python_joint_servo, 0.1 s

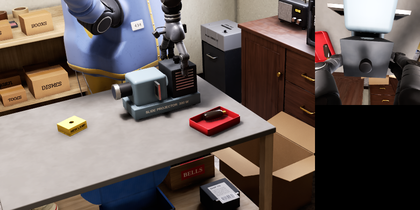R joints -26 137 36 120 -66 34 -3, 629 -337 150, 1 0 -100, -91 41 -1, 111, tips 0 -71 176, 15 63 177, -15 63 178. Torso joints 460. Camera 1771 -1643 824, -63 65 -43, 74 66 -8
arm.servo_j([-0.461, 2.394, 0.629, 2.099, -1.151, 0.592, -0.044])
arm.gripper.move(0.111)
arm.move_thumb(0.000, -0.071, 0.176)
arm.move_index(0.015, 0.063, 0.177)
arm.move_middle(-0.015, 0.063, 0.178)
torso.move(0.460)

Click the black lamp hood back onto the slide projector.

arm.servo_j([-0.454, 2.396, 0.630, 2.102, -1.153, 0.598, -0.046])
arm.gripper.move(0.096)
arm.move_thumb(0.000, -0.031, 0.174)
arm.move_index(0.015, 0.034, 0.176)
arm.move_middle(-0.015, 0.033, 0.176)
